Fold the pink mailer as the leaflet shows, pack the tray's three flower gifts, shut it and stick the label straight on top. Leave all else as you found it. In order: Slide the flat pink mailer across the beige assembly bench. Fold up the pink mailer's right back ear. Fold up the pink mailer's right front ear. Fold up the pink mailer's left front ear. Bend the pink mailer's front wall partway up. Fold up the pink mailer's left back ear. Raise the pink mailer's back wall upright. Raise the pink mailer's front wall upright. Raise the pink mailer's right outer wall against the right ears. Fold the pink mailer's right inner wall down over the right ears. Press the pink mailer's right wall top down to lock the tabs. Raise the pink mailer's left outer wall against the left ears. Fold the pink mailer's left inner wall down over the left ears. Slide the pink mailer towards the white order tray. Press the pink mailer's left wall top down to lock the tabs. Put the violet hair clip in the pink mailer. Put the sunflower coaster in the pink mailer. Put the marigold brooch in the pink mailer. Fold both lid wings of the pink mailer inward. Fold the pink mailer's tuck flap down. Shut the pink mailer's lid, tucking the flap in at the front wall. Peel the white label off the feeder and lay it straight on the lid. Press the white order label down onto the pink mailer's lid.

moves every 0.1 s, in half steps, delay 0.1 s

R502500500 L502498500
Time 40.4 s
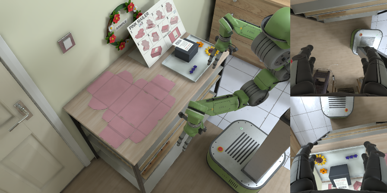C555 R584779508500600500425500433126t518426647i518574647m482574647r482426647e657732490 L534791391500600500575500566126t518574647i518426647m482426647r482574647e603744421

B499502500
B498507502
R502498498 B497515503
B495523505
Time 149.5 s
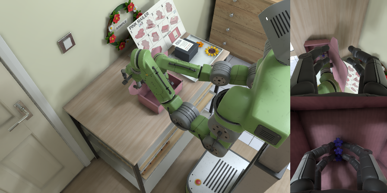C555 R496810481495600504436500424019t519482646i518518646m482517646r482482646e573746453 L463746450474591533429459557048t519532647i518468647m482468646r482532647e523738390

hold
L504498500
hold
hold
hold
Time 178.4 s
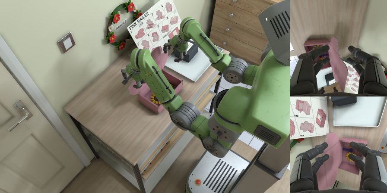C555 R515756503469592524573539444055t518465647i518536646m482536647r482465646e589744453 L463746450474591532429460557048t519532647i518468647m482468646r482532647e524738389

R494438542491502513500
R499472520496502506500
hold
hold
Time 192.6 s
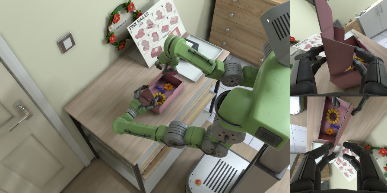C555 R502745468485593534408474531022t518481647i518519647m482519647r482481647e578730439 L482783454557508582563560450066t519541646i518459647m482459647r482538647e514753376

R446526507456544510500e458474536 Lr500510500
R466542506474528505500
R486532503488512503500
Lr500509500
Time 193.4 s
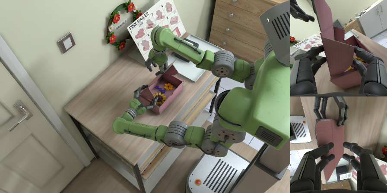C555 R492751469487599511423483562022t518481647i518519647m482519647r482481647e569722447 L482783454557508582563560450066t519541646i518459647m482459647r482540647e514753376

R513512487t500490500i500511500m500511500r500489500
R517516483500502500500t500492500r500489500
R517518483r500490500 Li500499500
R521522481500502500500r500491501 Lt500499500i500498500r500511499
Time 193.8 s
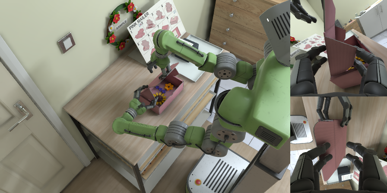C555 R495754466487598511424483562042t518471647i518529647m482529647r482474646e572724446 L482783454557508581562560450065t519542646i518461647m482459647r482540647e514753376

R525526481r500492501
R523536481r500492501e522540491 Le498502500
R519544485t500495501 Lr500511499
R512548491 Lt499497501r500511499
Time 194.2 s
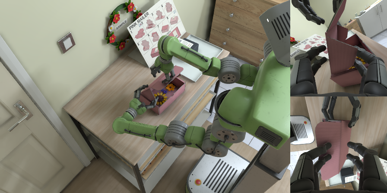C555 R499760462486598511424482563040t518475646i518530647m482530647r482472646e577730444 L482783454557508581562560450067t519543646i518459647m482459647r482540647e514753376

R504550498t501493501
R496550504r500492501 Lt500496500r500512498
R487546511t500499500r500492501 Lt500496500
R479542519t500502500r500494502
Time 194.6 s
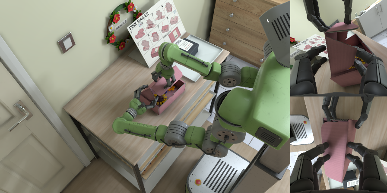C555 R500769462487598511424483563047t519468647i518531647m482530647r482467646e578736443 L482783454558508581562561450066t518542647i518459647m482459647r482540647e514753376

R477536521i500498500
R485522515t500505499i500492498m500492498r500507499
Rt500505499i500490498m500490498r500511498
Rt500505499i500492498r500510498 Lt500498499r500514498
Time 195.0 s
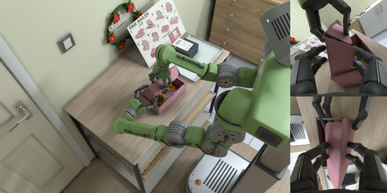C555 R496774465487599511424483563043t519470646i518529646m482527646r482465647e575739445 L482783454557508581562561450065t518540647i518459646m482459647r482539647e514753376

Rt500506499i500492499
Rt500505499 Lr500514499
Lr500514499
Ri500493499r500504500 Lt501499500r500515499
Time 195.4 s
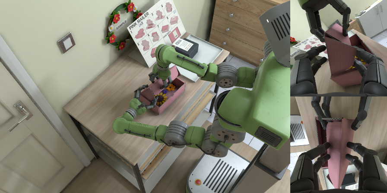C555 R496774465486598511424482563040t519472646i518528646m482526646r482469646e575739445 L482783454557508581562561450065t518540646i518459647m482459647r482540647e514753376

R502502502500502500500m500493498r500505499
R502498504502508502500
R504496506506514506500
R502496506513512513500
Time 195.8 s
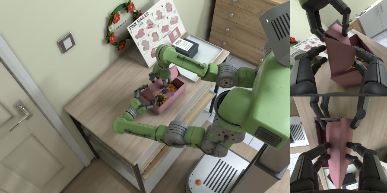C555 R496774466486598513427481565039t519472646i518527646m482525646r482470646e576739444 L482783454557508582562560450065t519540646i518459647m482459647r482540647e514753376

R500496504517506517500m500494499r500502500
R500498504511502511500i500497499 Lt499500500
R500500502504500504500t500507499i500495499m500493499r500503500 Lt499501500
Lr500515499
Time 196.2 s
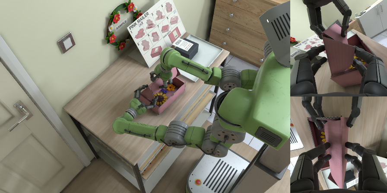C555 R496773466477595522432469566036t519472646i518524646m482524646r482471646e580744442 L482783454557508582562561450064t519540646i518459647m482459647r482540647e514753376

hold
hold
hold
Lt500506500i500494500m500495499r500520497
Lt500511500i500490500m500490500r500526496
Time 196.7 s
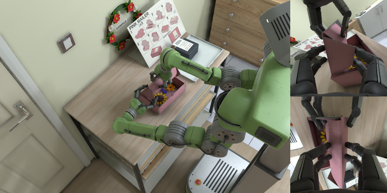C555 R496773466477595522431468566033t519474646i518523646m482523646r482473646e580744442 L482783454557508582562561450065t518540646i518459646m482459647r482541647e514753376

Lr500528496
Li500494500r500529495
Lr500529494
Lr500529493
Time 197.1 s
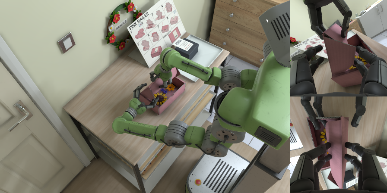C555 R496773466477595522431468566033t519474646i518523646m482523646r482473646e580744442 L482783455557508582562561451085t518551646i518450647m482449647r482545648e514753376

Lr500529493
Lr500530493
L508512492500502502500
L511506487r500531492
L507500478
L494494464r500527492
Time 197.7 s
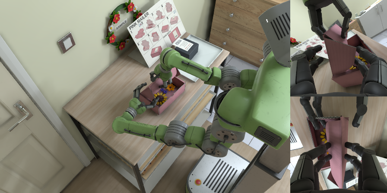C555 R495773467478595522431468566032t519474646i518523646m482522646r482473646e580744442 L482782454557508581562561451086t518551646i518449647m482449647r482551647e514753376

R508508496504500506500 L480490453r500520493
R517522485513500515500t499506498i500496499m500493498r500503500 L471488447r500512495
R525532481519502521500t499507498i500493499m500492498r500506499 L472482461490502497500r500506497
R527538481523502521500t500507499i500492498m500492498r500508499 L481478489469504490500r500498501
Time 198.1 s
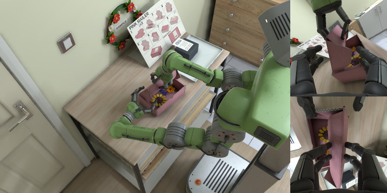C555 R496775465472593526433462564030t519477645i518522646m482520645r482473646e584748440 L478780446557507582562561451086t518551646i518449647m482449647r482570642e513752373

R525540483523500523500t500507499i500491498m500490498r500508499 L489474515457502484500r500482505
R523544487521500523500t500507498i500490497m500489497r500508498 L493476522451500483500r500480505
R521546489521500523500t500507498i500489497m500489497r500508498 L493476524451500483500r500484504
R517546489521500523500t500508497i500490497m500489496r500509497 L491476522451498483500
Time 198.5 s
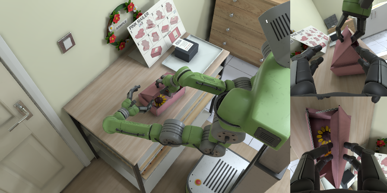C555 R501783461458581541442441556023t518480645i518519645m482518645r482477646e599759436 L474776446560524576567538436086t518551646i518449647m482449647r482559645e509744375

R512536491517500517500t500508497m500490497r500509497 L495478526455496484500
R508520496508500508500t500508497i500491497m500490497r500509497 L506484532459496486500
Rt500508496i500491497m500489496r500509497 L524492541470496492500r500499500
Rt500508497i500490497m500488496r500509497 L545504552486498497500
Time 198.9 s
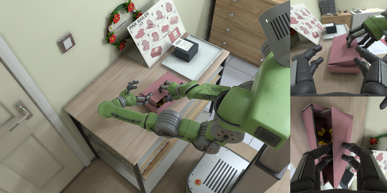C555 R502789460449570550449429548016t518483644i518515644m482514643r482481645e609765435 L474772452563540566571506430086t518551646i518449647m482449647r482552647e505735381

Rt500508497i500490497m500488496r500509497 L546516544
R504500500t500504498i500494498m500492497r500504498 L525520521
Rt500500499i500499500m500497499r500499500 L506522504
R502502500500500500500t500497501i500505502m500502501r500494502 L500524498
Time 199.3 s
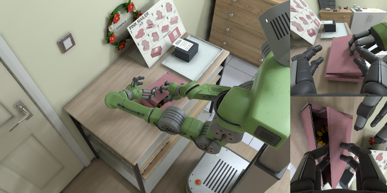C555 R503789460449570550449428548008t518487643i518511643m482510642r482486644e609765435 L481775460563544564571500430086t518551646i518449647m482449647r482551647e509737384

Rt500496501i500508502m500505502r500492502 L500520498
Rt500499501i500506502r500495501 Le506544496
Rt500504499i500499500m500498500r500503499
Rt500510496i500488496m500489496r500513496
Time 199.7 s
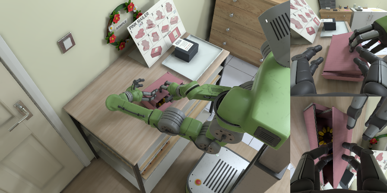C555 R503789460449570550449428548022t518480645i518518645m482516644r482477646e609765435 L481779460563543564571500430086t518551646i518449647m482449647r482551647e509739384

Rt500515494i500480492m500480492r500521493
Rt500506498i500491497m500491497r500509498 L502500500500504500500
Rt500495502i500505502m500504502r500493502 L502504496500512500500
R506494494t500491503i500509503m500508503r500489503 L502504496500514500500
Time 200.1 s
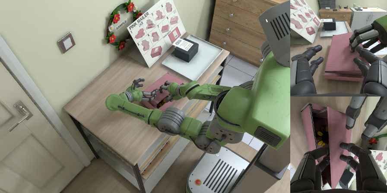C555 R503789460449570550450428548007t518488642i518510643m482510642r482487643e609765435 L481779460564544564571500429086t518551646i518449647m482449647r482551647e508738385

R513478487t500493502i500509502m500508502r500491501
R521466481t500496500i500505500m500505500r500495500
R525462479t500497500i500503500m500503500r500497500
R525462479t500494500i500508501m500509501r500494500 L506506498
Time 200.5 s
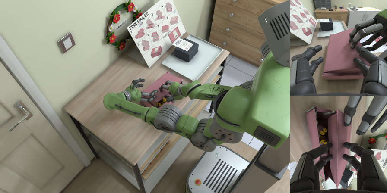C555 R505785457449570550449429548027t518477646i518520645m482518645r482474646e611764435 L480779459568543559566500425086t518551646i518449647m482449647r482550647e505736387

R523464479t500494501i500508501m500509501r500494500 L508518496
R517470485m500508501r500497500 L510526493r500502500
Ri500504501 L508528494
Rr500501500 L508528494500500502500r500503500
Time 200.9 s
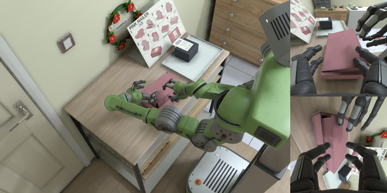C555 R509778453449570550449428548041t518471646i518528646m482527646r482469646e612762435 L481783458568543559566500425086t518551646i518449647m482449647r482549647e506738386

L508528494
Rm500501500 L506528496
L504526498r500504500
L504520498
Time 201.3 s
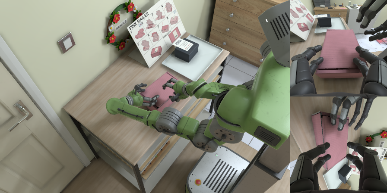C555 R510778453449570550449429548043t518470646i518530647m482529646r482469646e612762435 L482789457568544559566500425086t518551646i518449647m482449647r482550647e506741386

L504514498
Lm500499500r500503499
hold
hold
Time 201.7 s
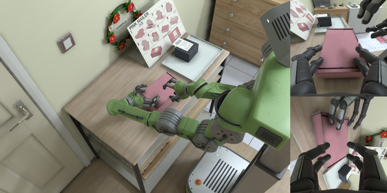C555 R510777453449570550450428548043t518470646i518530647m482530646r482470646e612762435 L482790457567544560566503425086t518551646i518449647m482449647r482551647e506742386

Lr500501500
Lm500498500
R498500498
hold
